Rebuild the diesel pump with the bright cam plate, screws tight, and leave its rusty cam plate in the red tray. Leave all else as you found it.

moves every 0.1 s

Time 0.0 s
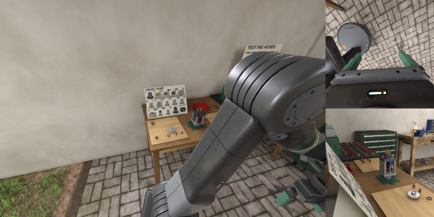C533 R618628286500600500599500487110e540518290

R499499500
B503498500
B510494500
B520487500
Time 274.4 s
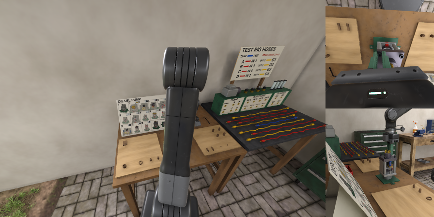C533 R541636385500600500407499463013e514516321

hold
hold
R499500500500500499515
R499500500500500499507
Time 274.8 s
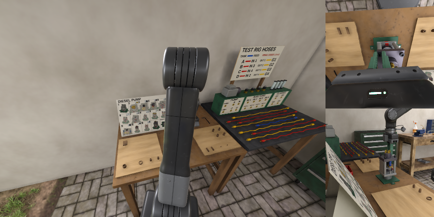C533 R541636385500600500404500472012e514516321

hold
hold
R500499499
hold
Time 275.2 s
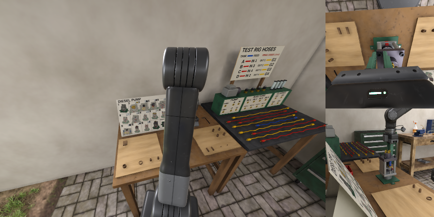C533 R541636385500600500404500472019e514516321

hold
R500498499500495500500
R500495499500487500500
R500490499501475500500
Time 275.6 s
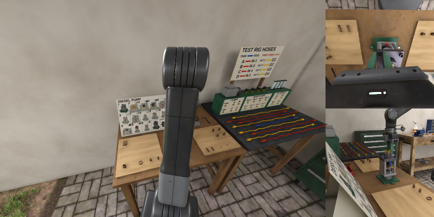C534 R540640382500600500407500463019e513521317

R500487499501464500500
R500486499500456500500
R500487500499451500500
R499488500500449500500
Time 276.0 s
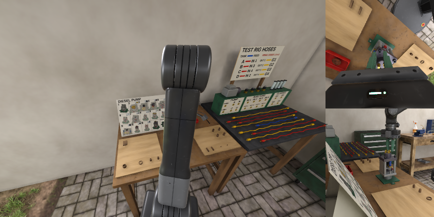C533 R541629385500600500448500415019e513514317

R499487500500449500500
R499488499500449500500
R498490500500449500500
R494493503500449500500
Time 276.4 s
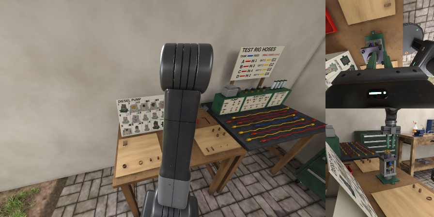C533 R541624385500600501524500403019e512513313

R490497505500448500500
R488500506500448500500
R488500506500449500500
R488499507500449500500
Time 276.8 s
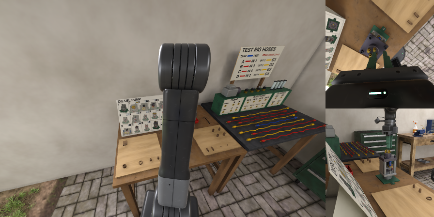C533 R536623388500600500586500449019e511514314

R488500507500449500500
R488500506500449500500
R488499506500449500500
R488499506500449500500
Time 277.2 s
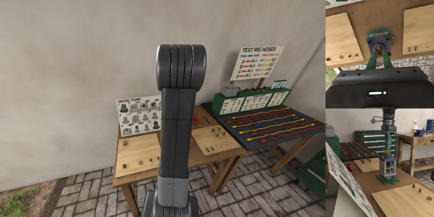C533 R531623391500600500599500516019e510514316

R488500506500449500500
R489500506500449500500
R488499506500449500500
R488499506501449500500
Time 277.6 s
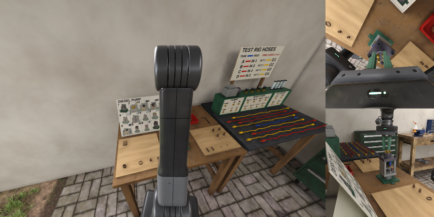C533 R526623394500600499550500587019e508515318

R489500506501448500500
R492504504500448500500
R496508502500449500500
R498510500500449500500
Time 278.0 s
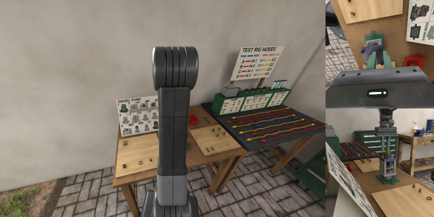C533 R522625396500600500482500598019e507516321

R500510499500450500500
R500509499500455500500
R500509499500461500500
R500508499501471500500
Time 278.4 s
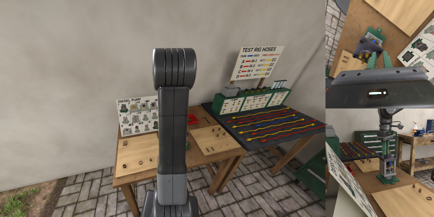C533 R522630397500600499417501556019e507517323

R500508499501481500500
R500509499500490500500
R500509499
hold
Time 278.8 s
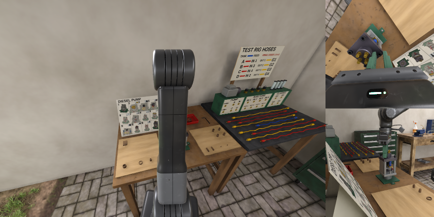C533 R522633397500600500408500540019e507517326

hold
hold
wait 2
R501500500
hold
